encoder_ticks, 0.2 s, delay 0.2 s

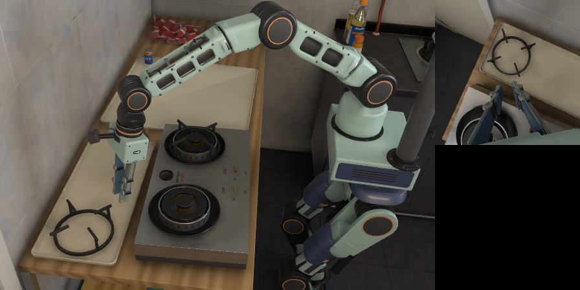R joints -23 53 8 63 -4 53 -13, 637 325 939, 14 13 -98, 68 -74 0, 26. Torso joints 376. Base. Camera 312 1141 1785, 8 -78 -62, -99 -14 5
1786,2656,2135,2768,1999,2650,1898,26,376,0,0,2048

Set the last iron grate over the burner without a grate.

1819,2772,2163,2613,2001,2652,1807,26,376,0,0,2048
